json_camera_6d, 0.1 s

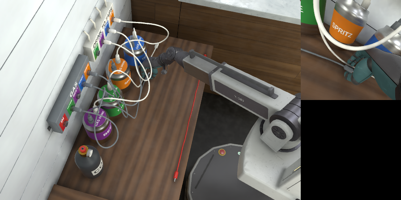R -15 -129 1641, -12 60 79, -92 -36 13, 27, tips 15 27 122, 23 68 123, 6 69 123, -9 31 78, -18 32 70. Base. Camera 2155, 0 -49 -87
{"arm": {"position": [-0.015, -0.129, 1.641], "rotation": [-0.365, 0.716, -0.595, -0.923, -0.360, 0.133], "gripper": 0.027, "thumb": [0.015, 0.027, 0.122], "index": [0.023, 0.068, 0.123], "middle": [0.006, 0.069, 0.123], "ring": [-0.009, 0.031, 0.078], "little": [-0.018, 0.032, 0.070]}, "base": [0.000, 0.000, 0.000]}

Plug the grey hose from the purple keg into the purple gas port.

{"arm": {"position": [-0.014, -0.122, 1.650], "rotation": [-0.362, 0.717, -0.596, -0.925, -0.354, 0.136], "gripper": 0.027, "thumb": [0.015, 0.026, 0.122], "index": [0.023, 0.069, 0.123], "middle": [0.006, 0.068, 0.123], "ring": [-0.009, 0.031, 0.077], "little": [-0.018, 0.033, 0.071]}, "base": [0.000, 0.000, 0.000]}
